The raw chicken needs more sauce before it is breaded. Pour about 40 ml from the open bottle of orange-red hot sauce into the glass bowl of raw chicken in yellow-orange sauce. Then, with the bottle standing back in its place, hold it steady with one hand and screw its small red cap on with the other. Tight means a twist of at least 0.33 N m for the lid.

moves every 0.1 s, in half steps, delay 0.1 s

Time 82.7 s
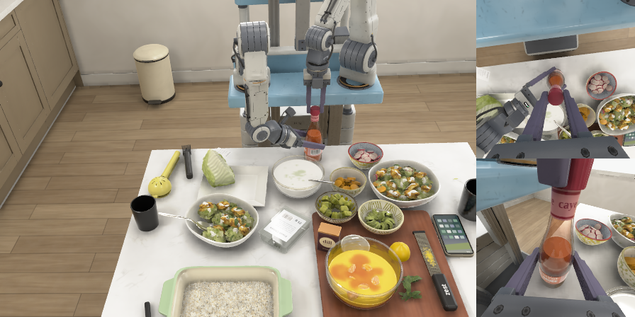C538 R554737574581548534539500408062e502633558 L550706573500600501597500477030e589599617

L502502500498620500500
L502502500500618500500
L502502498500600500500
L502504498500574500500
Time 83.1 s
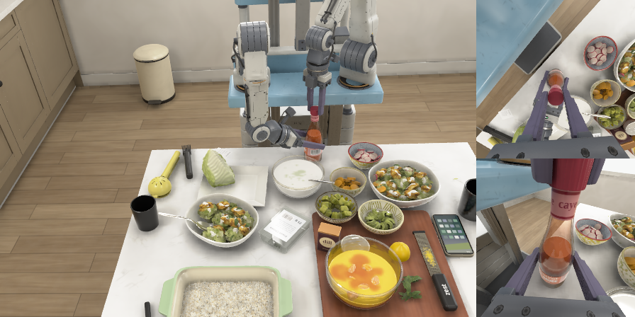C538 R554737574581548534539500408062e502633558 L550706572500600500567500426030e589599617

L502504500500554500500
L500504500498544500500
L500504500498540500500
L500502500500540500500
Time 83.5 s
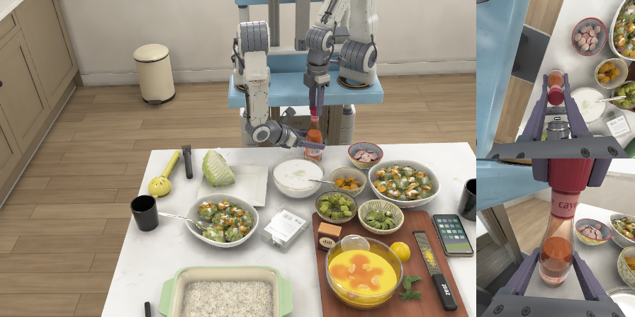C538 R554737574581548534539500408062e502633558 L550706572500600500539500408030e589599617

L500502498500540500500
L502504498500538500500
L500504500500536500500
L500504500500534500500
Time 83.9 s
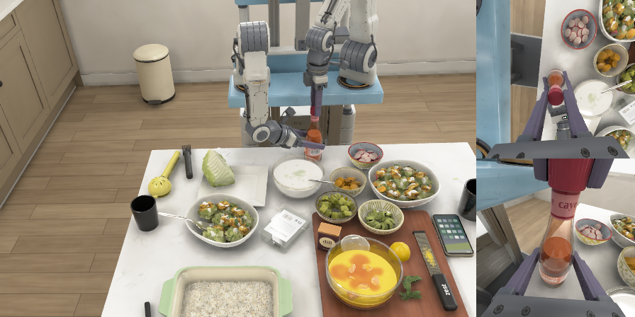C538 R554737574581548534539500408062e502633558 L550706572500600501517501402030e588599617

L500502500498534500500
L500504500500534500500
L500504500500542500500
L500504498500562500500
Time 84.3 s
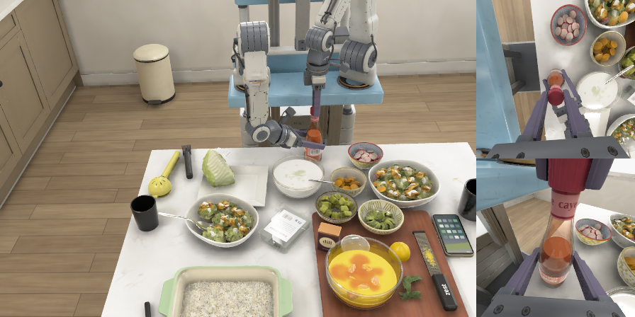C538 R554737574581548534539500408062e502633558 L550706572500600500497500400030e588599617

L500502498500574500500
L500504498500568502500
L500504500500552502500
L500502500498540500500
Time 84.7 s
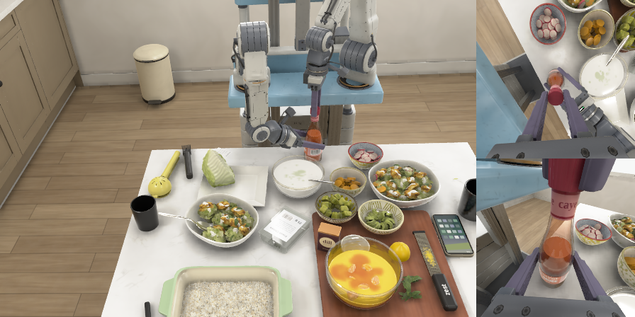C538 R554737574581548534539500408062e502633558 L550706572500600501457501410030e588599617

L500502500498536500500
L500504500500534500500
L500504498500538500500
L500502498500550500500
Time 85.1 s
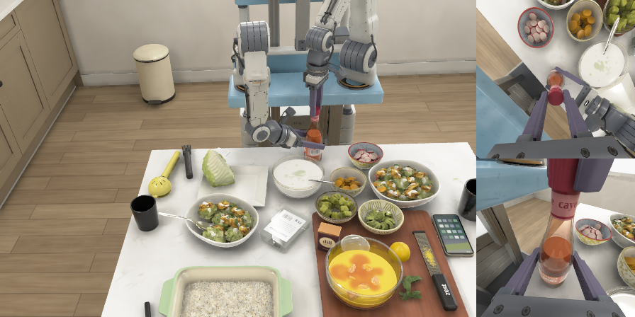C538 R554737574581548534539500408062e502633558 L550706572500600500439500421030e588599617

L500502500500564500500
L500504500500572502500
L500504500500576502500
R500498500500500500500 L500500500500500500500
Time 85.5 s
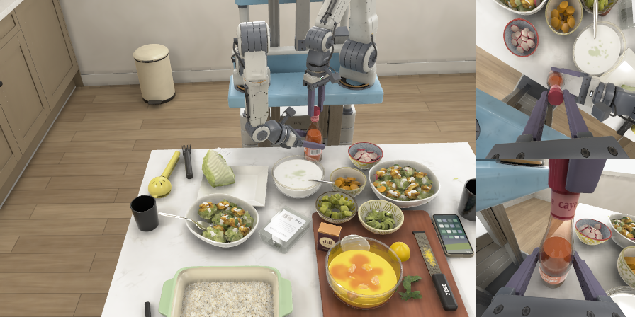C538 R554737574581548534538500408062e502633558 L550706572500600501417500444030e588599617

hold
hold
hold
hold
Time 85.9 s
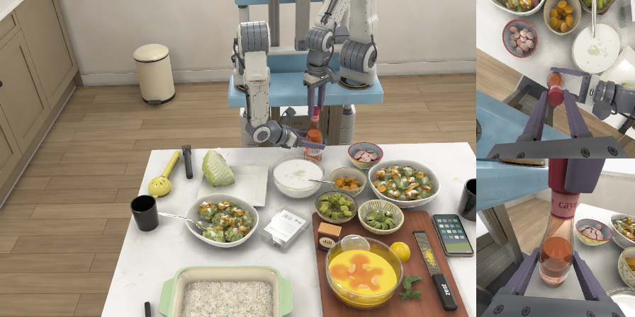C538 R554737574581548535540500408062e503633558 L550706572500600501419500441030e588599617

L500500500500498500490
L500500500500500500500
L500500500500504500500
L500500500500508500500
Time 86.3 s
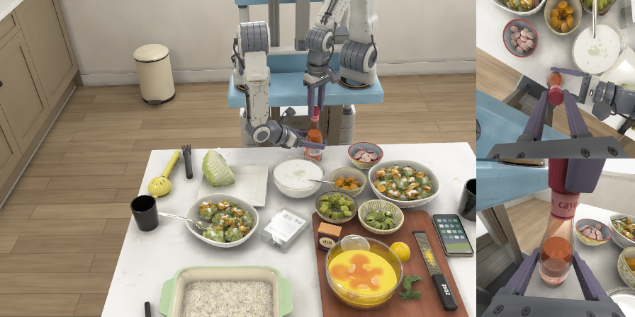C538 R554737574581548534539500408062e502633558 L550706572500600501419500441030e588599617

L500500500500510500500
L500500500500514500500
L500500500500516500500
L500500500500516500500
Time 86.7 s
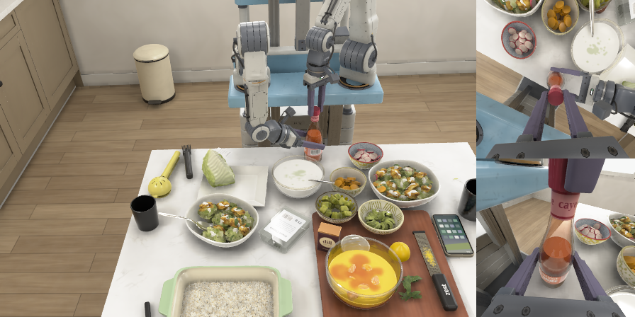C538 R554737574581548533538500407062e502633558 L550706572500600501416500445030e588599617

R498498500500496500500 L500500500500516500500
hold
hold
R500498502 L500500502
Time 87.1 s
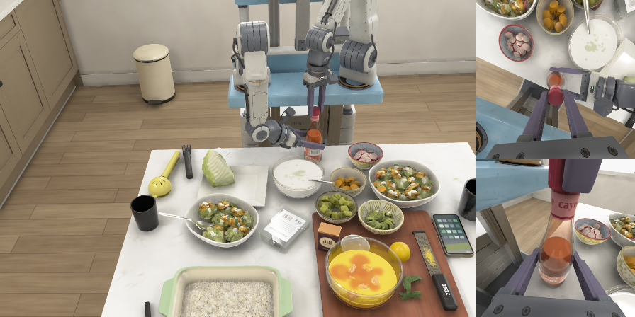C538 R554737574581548533538500407062e502633558 L550706571500600500413500451030e588599617

L500500502500504498500
hold
R500498502500496500500
R498498500
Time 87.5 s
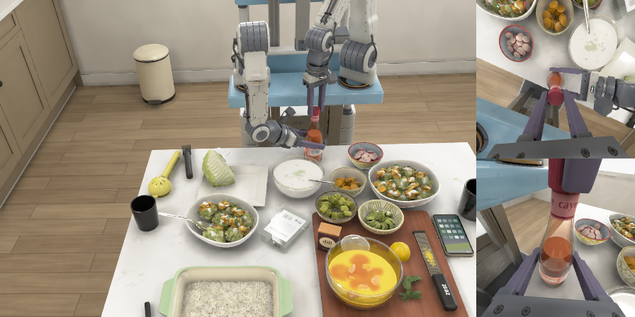C538 R554737574581548533538500407062e502633558 L550706572500600500413500451030e588599617

hold
hold
L500500500500502500514
hold
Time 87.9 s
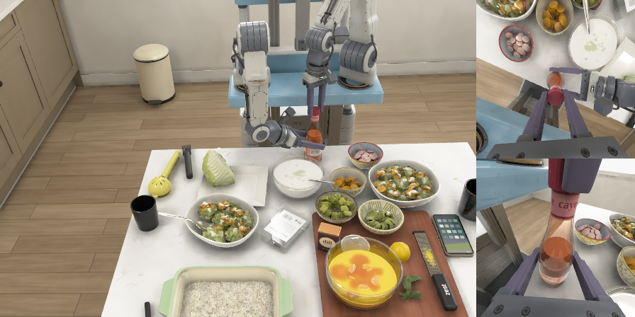C538 R554737574581548534538500408062e502633558 L550706572500600500413500451035e588599617

hold
hold
R500498500500502500500
hold
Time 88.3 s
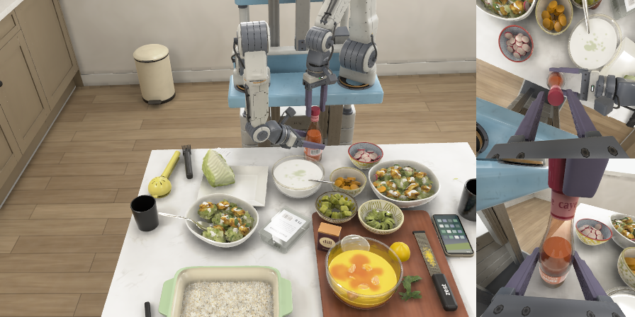C538 R554737574580548535540500408062e502633558 L550706572500600500412500452044e588599617

L500498500
hold
L500488500
L500474500
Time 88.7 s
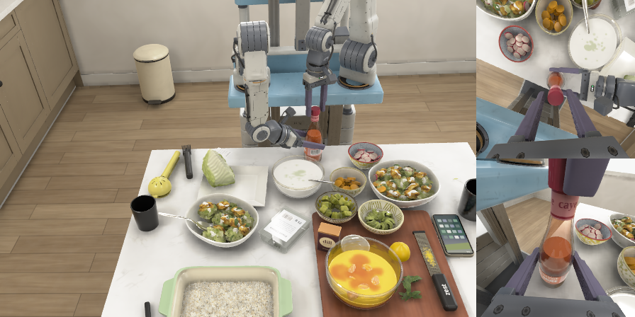C538 R554737574581548534539500408062e502633558 L550706572500600500412500452044e588599617

L504460496498498500536
L508452485496498502500
L522456461492496505500
L539468435487494508500
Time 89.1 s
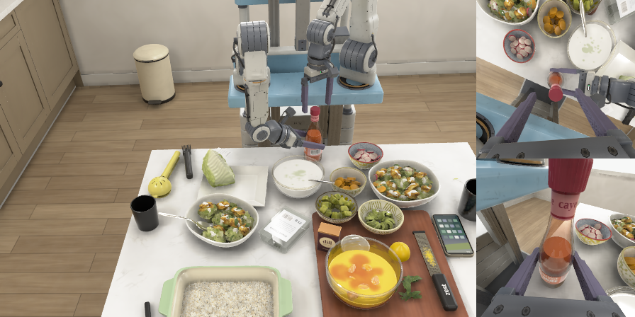C538 R554737574581548534539500408062e502633558 L551699569499600498413498451080e591598621

L559482413481490510500
L573492401475490509500
L587496398473488507500
L600494402470488503500
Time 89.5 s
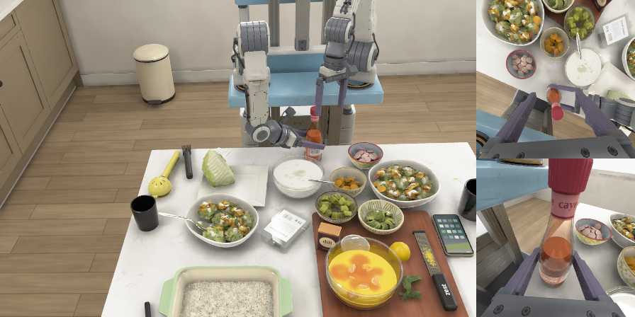C538 R554737574581548534539500408062e502633558 L560696556494599488416489448080e592598622

L609492409470488499500
L618490418469488495500
L621490430471488493500
L622488440473488491500
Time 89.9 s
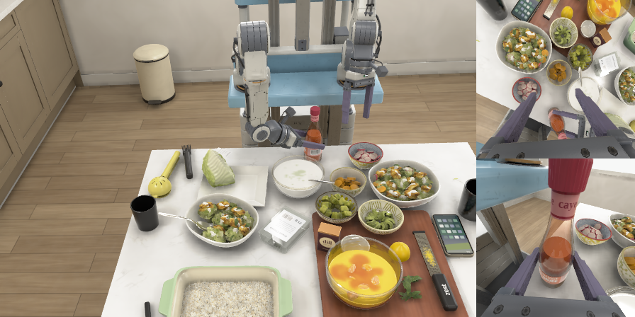C538 R554737574581548534539500408062e502633558 L578695541495596472419479445080e592598622

L608488454477490489500
L583490469483492490500
L554494482489496493500
L527496493494498497500
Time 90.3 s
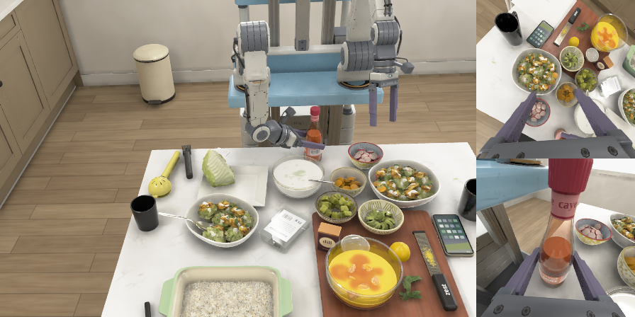C538 R554737574581548534539500408062e502633558 L595693533501592460421476443080e592599623

L512498497
hold
hold
hold
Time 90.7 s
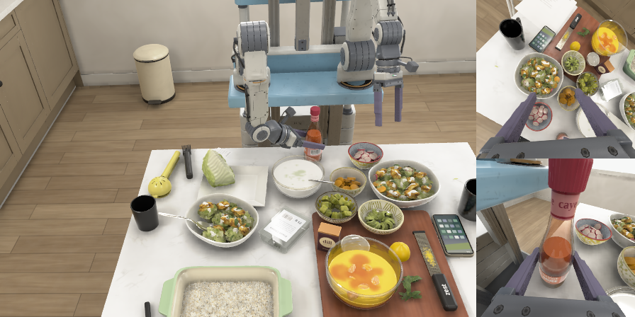C538 R554737574581548534539500408062e502633558 L598693533502591458421475443080e592599623

R502486498500506500500
R504474496500512500500
R506448485502524500500
R511428473502532500500
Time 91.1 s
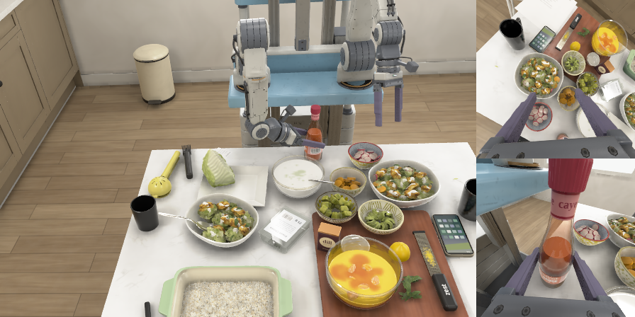C538 R555733573582549529533500406062e502629561 L598693533502591458421476443080e592599623

R517408454500542500500
R521400437500546498500
R520400425500548498500
R511408416500548498500
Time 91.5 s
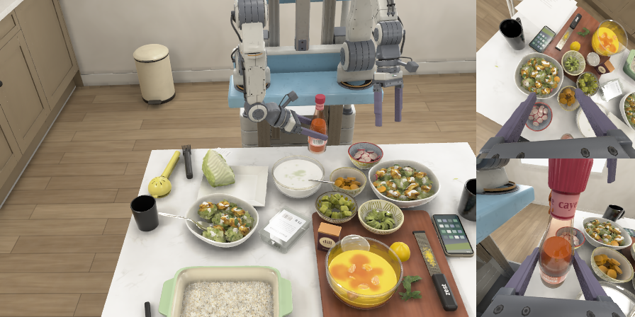C538 R557720565587549511512500401062e501618571 L598693533502591458421476443080e592598623

R492426410500550500500
R471444405500550500500
R453464401500550498500
R442474398500550498500
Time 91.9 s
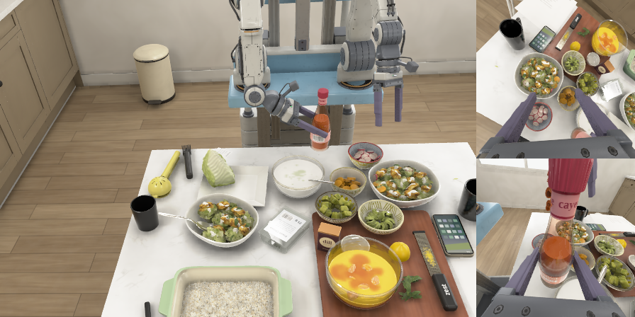C538 R556708550586549486483500401062e501609585 L598693533502591458421476443080e592599623

R436480396500550500500
R432480397500550500500
R432482397500550500500
R430482399500550500500
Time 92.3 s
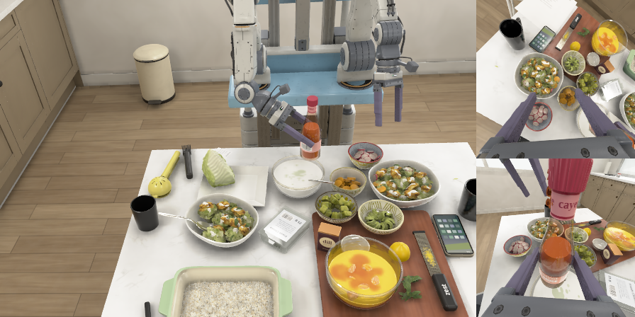C538 R545705533579548462456501410062e497607588 L598693533502591458421476443080e592599623

R425484406502550504500
R416486413507548505500
R403490424511546509500
R394492433515546508500
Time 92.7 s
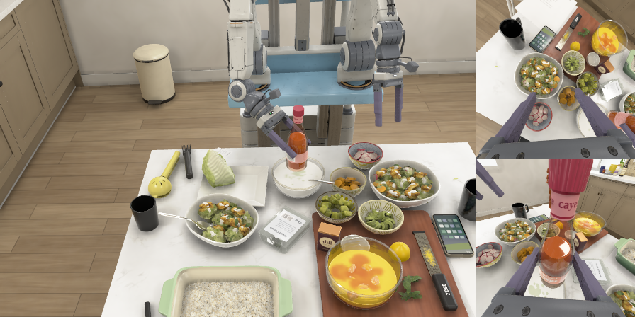C538 R530703515562552441430502429062e495606590 L598693533502591458421476443080e592599623

R385496440517546510500
R383498445517546510500
R381500447517546512500
R382500449517546510500
